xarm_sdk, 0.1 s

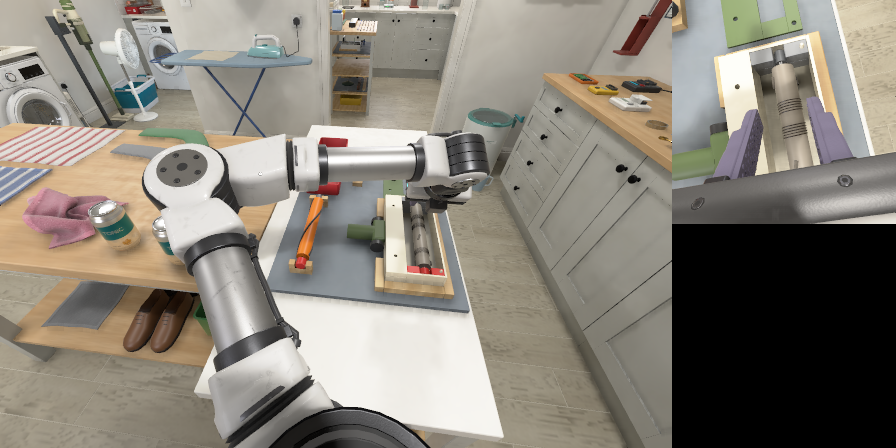R 764 -130 124, 60 0 -80, -1 -100 0, 40. Base. Camera 252 10 513, 73 9 -68, 12 -99 0
arm.set_servo_cartesian([764.2, -129.7, 124.4, 180.0, -36.9, -0.5])
arm.set_gripper_position(311)
base.move(0.0, 0.0, 0.0)

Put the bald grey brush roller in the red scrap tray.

arm.set_servo_cartesian([763.0, -129.5, 124.8, 180.1, -36.7, -0.5])
